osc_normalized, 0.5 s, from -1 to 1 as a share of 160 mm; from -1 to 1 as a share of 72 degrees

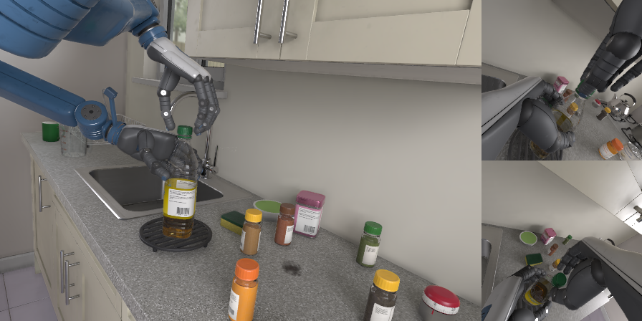R 462 382 301, 0 1 -100, 100 8 0, 47, tips 22 32 176, 30 100 178, 6 101 178, -18 101 173, -39 103 155. L 458 377 182, 65 -62 -44, -69 -73 0, 74, tips 21 -22 176, 30 -117 178, 6 -119 178, -18 -113 172, -39 -116 155. Camera 615 -389 414, -1 97 -23, 99 4 12

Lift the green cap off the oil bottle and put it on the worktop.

[-0.004, -0.001, 0.005, 0.001, 0.000, 0.006, 0.43, 0.002, 0.028, 0.004, 0.000, -0.020, 0.006, 0.000, -0.034, 0.001, 0.000, -0.029, 0.000, 0.000, -0.029, 0.000, 0.001, -0.002, 0.000, 0.000, 0.000, 0.000, 0.13, 0.000, 0.000, 0.000, 0.000, 0.000, 0.000, 0.000, 0.000, 0.000, 0.000, 0.000, 0.000, 0.000, 0.000, 0.000]
